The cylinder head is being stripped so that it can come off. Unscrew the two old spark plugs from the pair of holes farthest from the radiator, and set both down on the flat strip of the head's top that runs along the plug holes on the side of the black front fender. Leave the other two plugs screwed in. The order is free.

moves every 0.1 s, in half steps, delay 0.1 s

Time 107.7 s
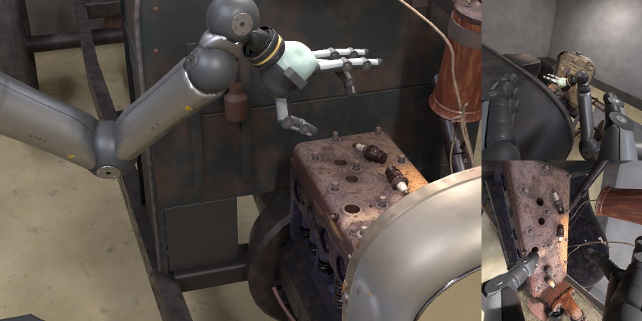C532 R533639512565574517569433527070t500455645i523602629m500543647r477603629e440661519 L461571577573510432434483427126t500576645i523426647m500426647r477426647e393613678

hold
hold
R499498498
hold
hold
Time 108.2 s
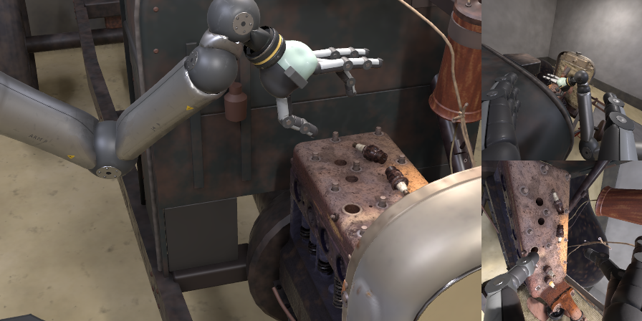C532 R533639512565574517569433528070t500455645i523602629m500543647r477603629e440661519 L461571577573510432434483427126t500576645i523426647m500426647r477426647e393613678

hold
hold
hold
hold
hold
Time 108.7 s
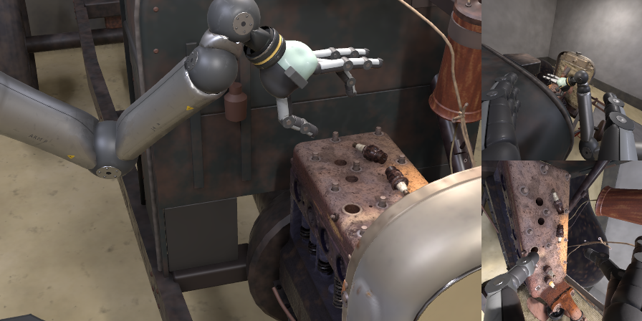C532 R533639512565574517569433527070t500455645i523602629m500543647r477603629e440661519 L461571577573510432434483427126t500576645i523426647m500426647r477426647e393613678

done
